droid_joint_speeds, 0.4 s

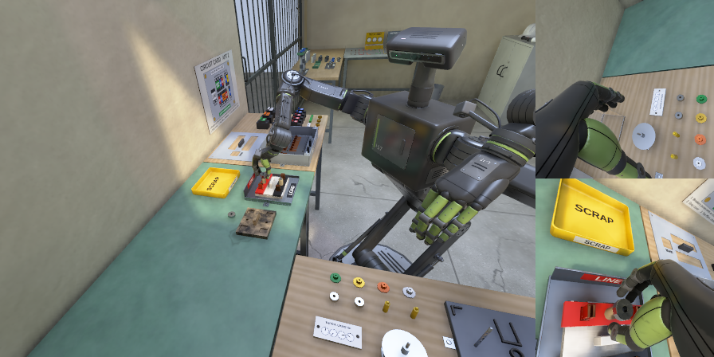R joints 115 40 -126 108 75 -90 131, 485 -268 930, -1 1 -100, 42 -91 -1, 36, tips 15 22 124, 24 72 126, 6 73 125, -10 41 60, -22 40 53. L joints 105 85 -53 120 96 -104 35, 337 373 1171, 0 0 -100, -100 0 0, 96, tips 15 12 123, 21 -106 124, 4 -106 125, -13 -107 122, -28 -104 102. Torso joints 383. Base. Camera 739 587 1537, -25 -78 -58, -93 36 -8

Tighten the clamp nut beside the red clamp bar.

[0.00, 0.76, 0.08, 0.46, -0.71, 0.94, -1.83, 0.63, 0.000, 0.000, 0.000, 0.000, 0.000, -0.002, 0.000, 0.000, 0.000, 0.000, 0.000, 0.008, 0.001, -0.002, 0.008, 0.00, 0.00, 0.00, 0.00, 0.00, 0.00, -0.01, 0.00, 0.000, 0.000, 0.000, 0.000, 0.000, 0.000, 0.000, 0.000, 0.000, 0.000, 0.000, 0.000, 0.000, 0.000, 0.000, 0.000, 0.000, 0.000, 0.000]
